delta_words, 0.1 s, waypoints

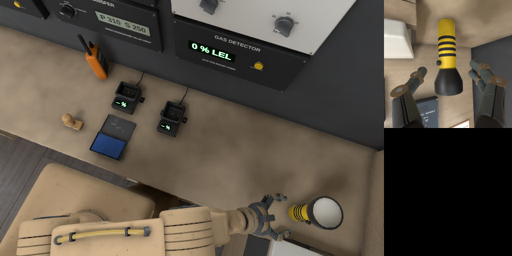R 260 693 0, 86 50 8, -10 0 100, 70, tips 0 -43 122, 10 41 123, -10 41 123. Camera 824, 2 94 33, 100 -2 0

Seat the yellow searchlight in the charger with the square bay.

R right 10 down 5 close 1t500500500i500500500m500500500
